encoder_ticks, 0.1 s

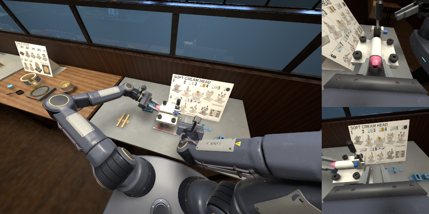R joints -55 22 3 143 -103 59 140, 365 -43 246, 87 0 -50, 0 -100 1, 30. L joints 62 55 65 100 -10 57 -93, 452 165 176, 0 -87 -50, -100 0 0, 34. Torso joints 516. Base. Camera 44 22 743, 58 17 -79, 28 -96 0
1422,2295,2079,3680,874,2715,3643,30,2759,2678,2783,3182,1935,2693,992,34,516,0,0,2048

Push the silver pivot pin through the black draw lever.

1421,2296,2079,3680,875,2716,3644,30,2762,2677,2784,3180,1935,2697,990,50,516,0,0,2048
